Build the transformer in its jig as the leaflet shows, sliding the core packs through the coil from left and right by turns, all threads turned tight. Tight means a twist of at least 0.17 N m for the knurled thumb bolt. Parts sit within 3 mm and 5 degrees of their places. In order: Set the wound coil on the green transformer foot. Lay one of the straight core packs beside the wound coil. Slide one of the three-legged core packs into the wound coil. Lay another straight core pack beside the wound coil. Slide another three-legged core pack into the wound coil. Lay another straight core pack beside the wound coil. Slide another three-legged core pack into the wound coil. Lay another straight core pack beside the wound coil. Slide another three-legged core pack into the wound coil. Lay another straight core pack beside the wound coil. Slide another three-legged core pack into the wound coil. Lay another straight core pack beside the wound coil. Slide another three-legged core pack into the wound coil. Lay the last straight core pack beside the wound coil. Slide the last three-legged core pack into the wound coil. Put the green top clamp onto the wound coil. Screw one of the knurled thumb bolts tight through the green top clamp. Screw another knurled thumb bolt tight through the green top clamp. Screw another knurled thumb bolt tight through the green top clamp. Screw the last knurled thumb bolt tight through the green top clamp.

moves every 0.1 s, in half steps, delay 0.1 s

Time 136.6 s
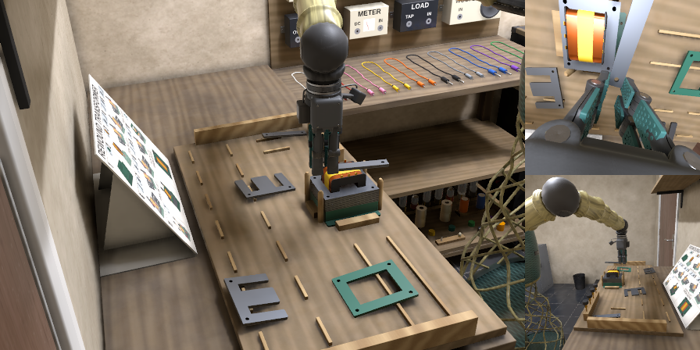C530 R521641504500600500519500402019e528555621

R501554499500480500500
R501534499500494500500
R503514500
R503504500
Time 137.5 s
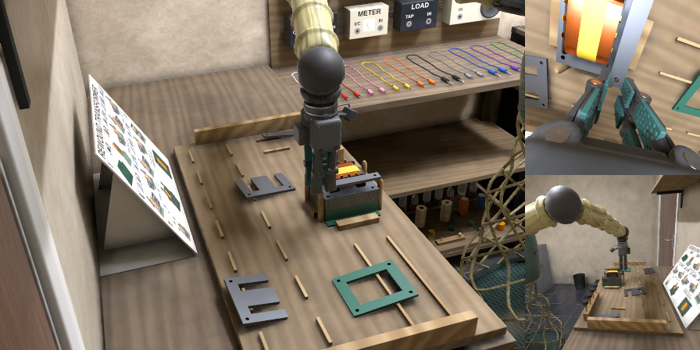C530 R521650504500600500528500404019e527560620

R500520503
R500518503
R501516501
R501514501
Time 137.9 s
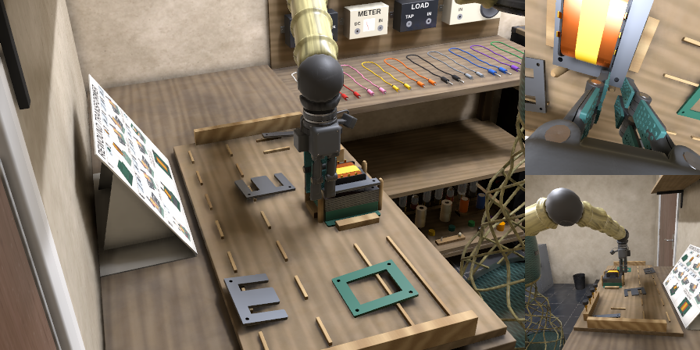C530 R521654505500600500528500404019e527562620

R500512500
R499510501
hold
hold
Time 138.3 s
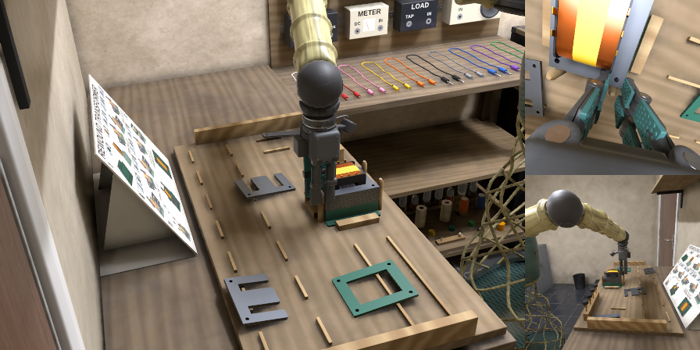C530 R520656505500600500528500404019e526563620

hold
R503500500500500500510
R501500499500500500507
hold
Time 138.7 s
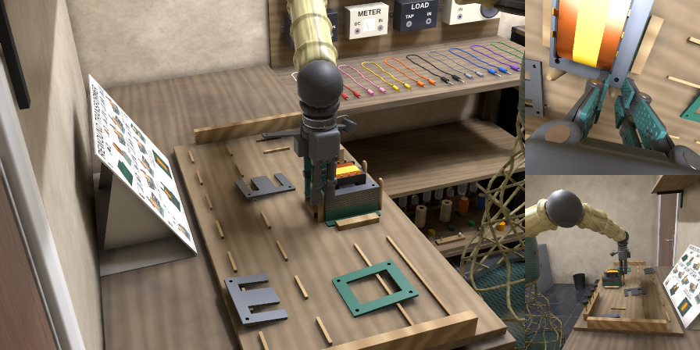C530 R521656505500600500528500404024e526563620

R500500500
Re499506501
hold
hold
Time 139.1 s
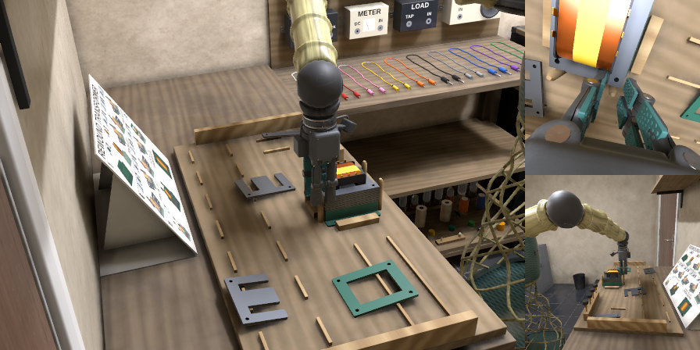C530 R520656505500600500528500404026e526563620

hold
hold
R500482500
R500462497500500503500
R492440485499498507500
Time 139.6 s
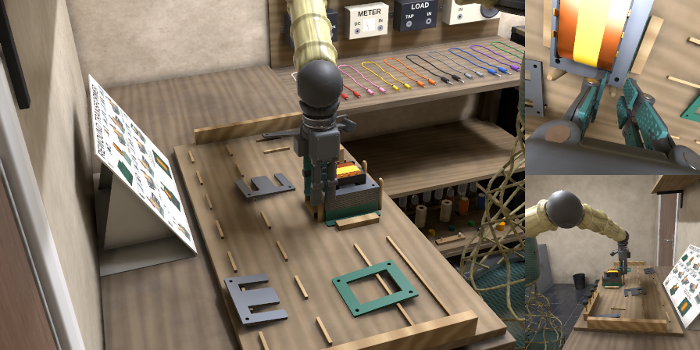C530 R520655505500600500528500404026e526563620

R482434467499498510521
R467462442498498511500
R453502421498498511500
R447522413496498513500
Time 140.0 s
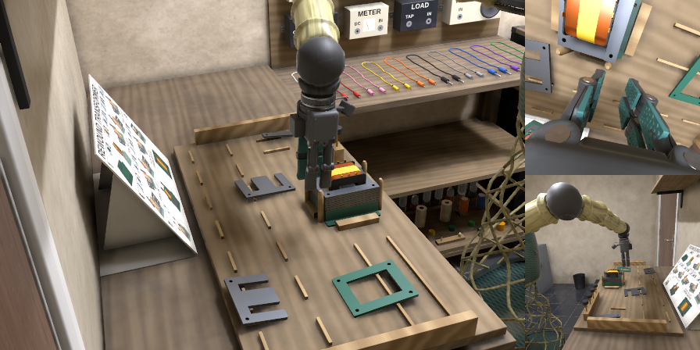C530 R515644496493600498530501405047e528558610

R446526414495498514500
R447524416495498514500
R450524413495498514500
R450526410495498514500
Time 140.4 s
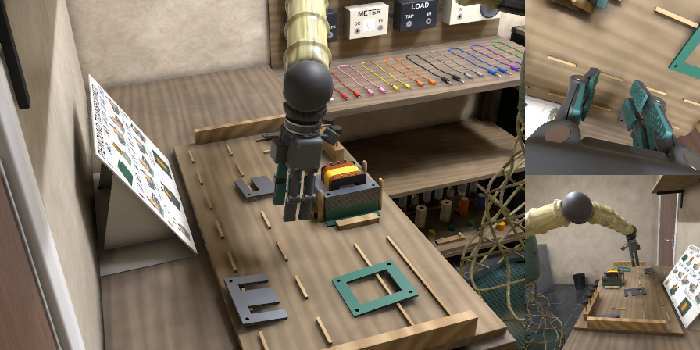C530 R504648480485599496531501405047e530561597

R448526411495498514500
R448526414495498514500
R450524416495498514500
R453524421495498514500
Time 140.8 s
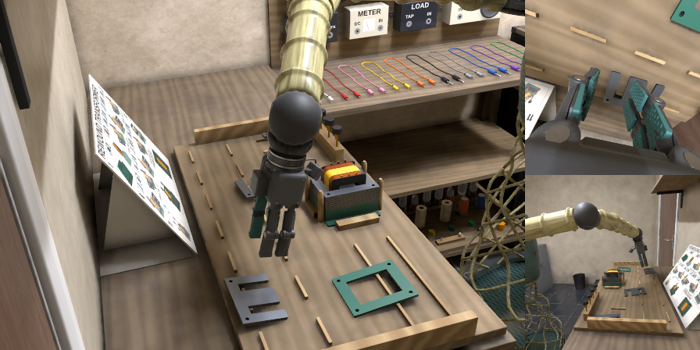C530 R492655458476597493532501405047e536570573

R459520432495498512500
R470514453496498510500
R480508471
R491504486
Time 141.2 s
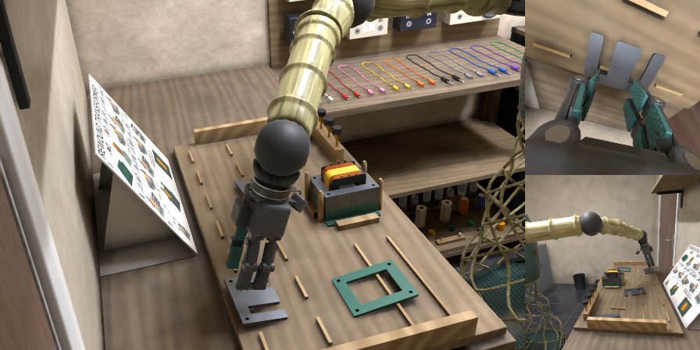C530 R484658446470595491533501406047e540576562

hold
hold
R500500500499500501500
hold
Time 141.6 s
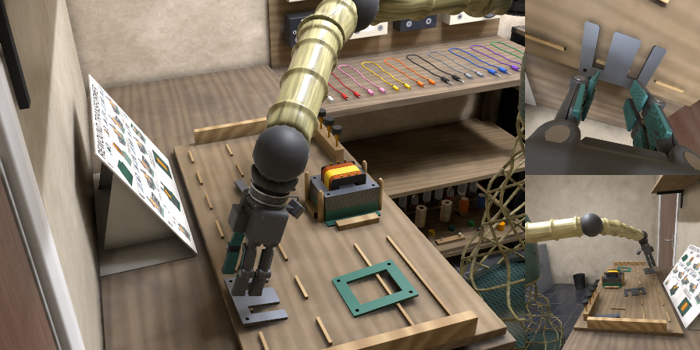C530 R483659444469594490533501406047e541577560

R500502500
R501514501499500501500
R503526503500502503500
R501532501
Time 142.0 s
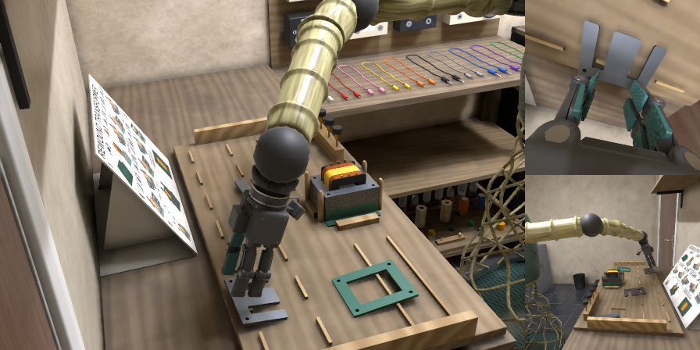C530 R483661445468594489533501406047e541578561

R501528499
R500524500
R501518501
R500510500
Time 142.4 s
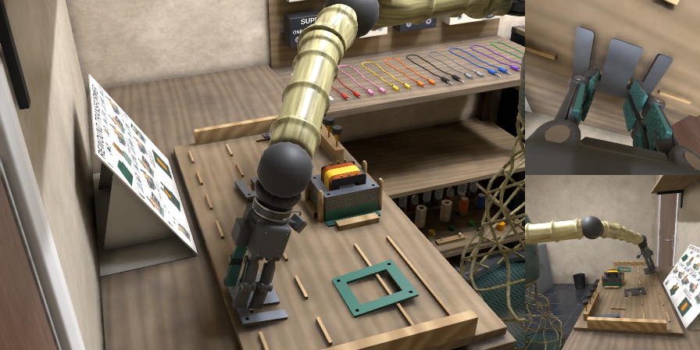C530 R484666445467594490532501405047e541580560

R500502500
hold
R500498500499500501482
hold
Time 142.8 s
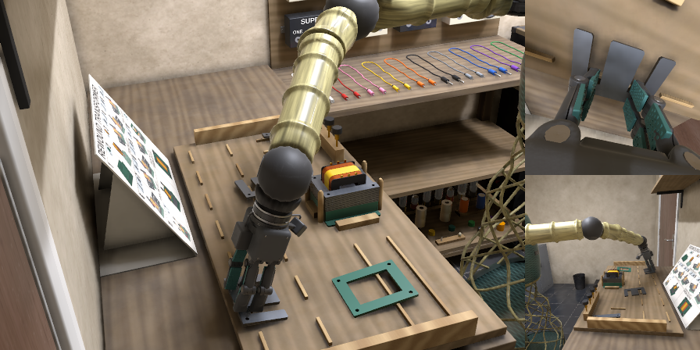C530 R484667445467594490532501405047e541581560

hold
hold
hold
hold
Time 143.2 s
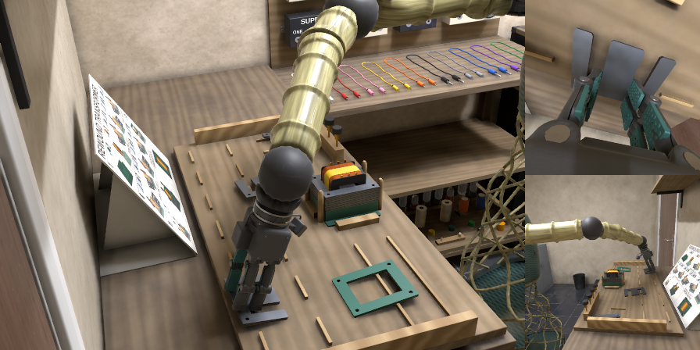C530 R483667445466594489532501405039e541581560

R503480503500502500500
R503460508501506499500
R511434526500518497500
R523424549500532494500
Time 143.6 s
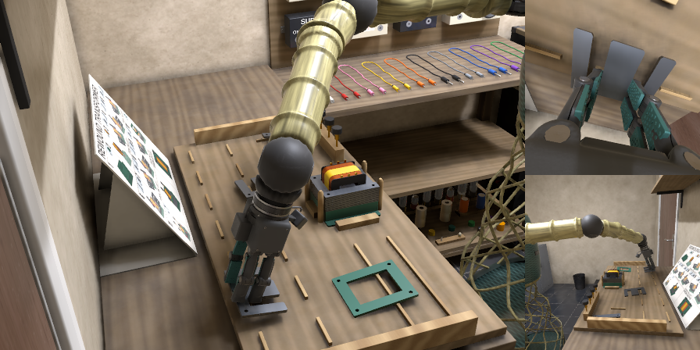C530 R484662446467594491529501404039e541578561

R528432572501538493500
R535452586501540493500
R538470595503540494500e476458576
R539478599501540493500e476466576
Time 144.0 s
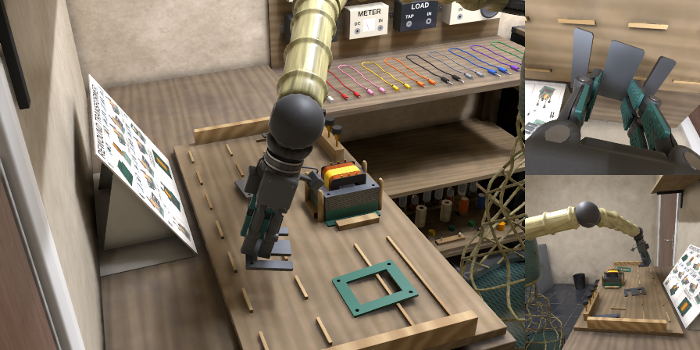C530 R492649465469595501497500400039e535563577

R539482599501540493500
R541482600501540493500
R542482599500540492500
R539480599498542493500
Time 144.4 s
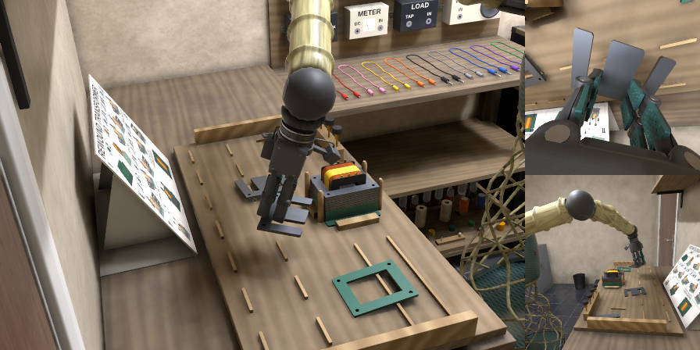C530 R499646484473596508472500404039e532557590

R539482599498542493500
R542482599498540493500
R541482597498540493500
R541482597500540494500
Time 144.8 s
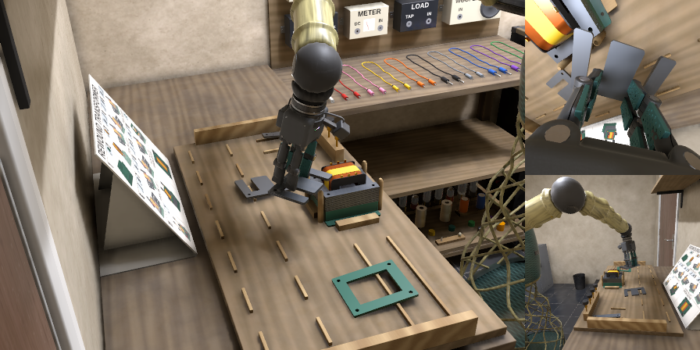C530 R508643505480597513444500417039e530551609

R541482597498540496500
R541482597497542494500
R542484599497542494500e505496600
R541490597496540496500
